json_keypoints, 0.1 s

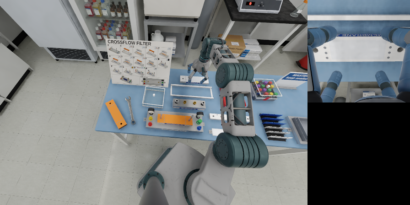R 617 385 51, 0 0 -100, 11 99 0, 99, tips 0 -59 158, 59 0 157, 0 59 157, -59 0 157. Base. Head 43 62. Camera -14 207 745, 34 32 -89, 69 -73 0
{"arm": {"points": [617.4, 384.1, 170.8, 610.6, 325.2, 50.6, 624.1, 443.9, 51.0], "thumb": [0.0, -59.2, 157.7], "index": [59.4, 0.0, 157.0], "middle": [0.0, 59.3, 157.1], "ring": [-59.4, 0.0, 157.0]}, "base": [0.0, 0.0, 0.000], "head": [0.758, 1.087]}

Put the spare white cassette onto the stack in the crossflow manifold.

{"arm": {"points": [619.7, 383.5, 147.6, 612.7, 324.3, 27.4, 626.3, 443.5, 27.8], "index": [59.8, 0.0, 157.1], "middle": [0.0, 59.6, 157.1], "ring": [-59.8, 0.0, 157.0]}}
